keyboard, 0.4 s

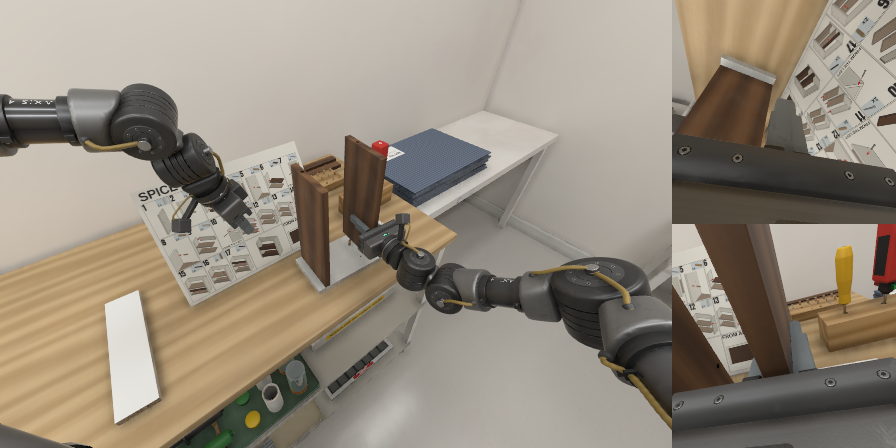R 59 488 566, -55 1 84, 84 0 55, 15. L -199 427 463, 24 94 24, -71 0 70, 0. Base. Head 12 42. Camera 628, 0 67 74, 100 0 0

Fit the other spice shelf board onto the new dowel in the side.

R> a6 f6 w2 x15
